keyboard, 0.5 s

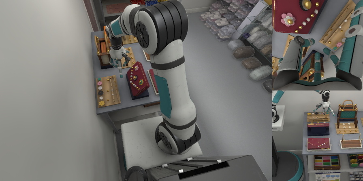R -111 631 574, 1 100 0, -99 1 16, 37, tips 0 -27 147, 113 -37 129, 16 22 146, -16 22 146, -113 -37 129. Base. Head -12 60. Camera 824, 0 87 50, 100 0 0

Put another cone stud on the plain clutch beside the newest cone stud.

> a57 f92 w21 q20
